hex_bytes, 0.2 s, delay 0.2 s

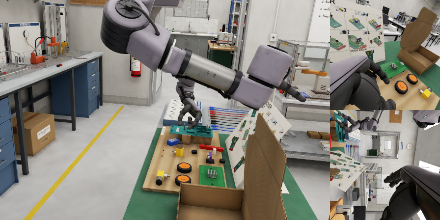R 347 167 768, 79 50 34, -22 -30 93, 96, tips 15 -12 123, 26 105 124, 5 106 125, -16 106 122, -40 102 103. L 115 449 1164, -44 64 -63, -87 -12 48, 22, tips 15 -21 124, 23 -72 126, 5 -43 74, -11 -40 66, -27 -37 59. Base. Camera 597, 2 31 95, 100 -6 0

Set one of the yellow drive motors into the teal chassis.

8008008008008008000008008008008008008008008008008008008008008008007567F3891800800800C5F800800800800800800800800800800800800800800800800804800
